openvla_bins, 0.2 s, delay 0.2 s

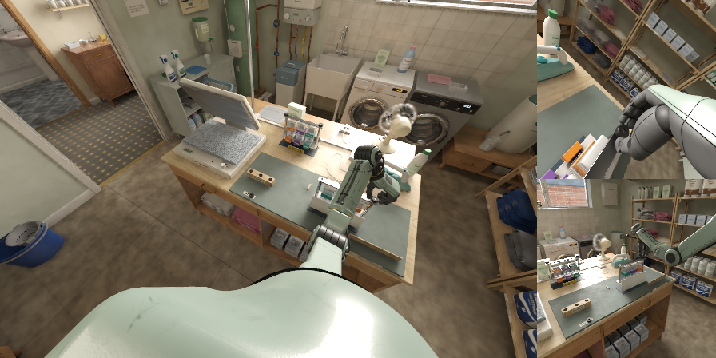R 470 81 822, 1 63 77, 94 25 -22, 28, tips 19 30 148, 31 78 150, 8 78 150, -13 51 67. Base. Camera 944, 0 -63 -78

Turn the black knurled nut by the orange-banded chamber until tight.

128 128 129 129 90 80 74 128 128 128 128 130 128 128 130 128 128 127 135 128 128 128
